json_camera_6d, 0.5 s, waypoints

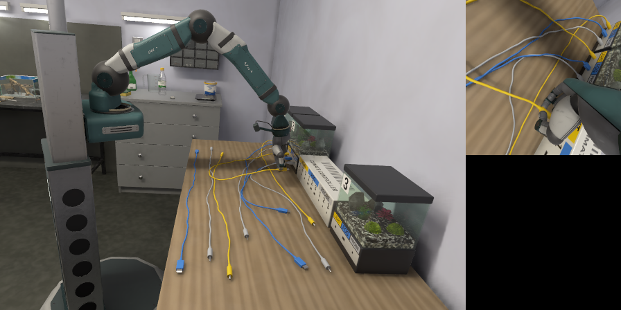R 175 62 1097, 10 96 -28, 13 27 96, 0, tips 16 38 105, 19 57 108, 7 45 62. Base. Camera 491, 8 -93 -35
{"arm": {"position": [0.175, 0.062, 1.097], "rotation": [-0.987, 0.127, 0.098, 0.129, 0.265, 0.956], "gripper": 0.000, "thumb": [0.016, 0.038, 0.105], "index": [0.019, 0.057, 0.108], "middle": [0.007, 0.045, 0.062]}, "base": [0.000, 0.000, 0.000]}

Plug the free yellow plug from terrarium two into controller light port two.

{"arm": {"position": [0.215, 0.076, 1.149], "rotation": [-0.983, 0.127, -0.131, -0.091, 0.278, 0.956], "gripper": 0.000, "thumb": [0.021, 0.060, 0.090], "index": [0.023, 0.035, 0.091], "middle": [0.007, 0.046, 0.062]}, "base": [0.000, 0.000, 0.000]}
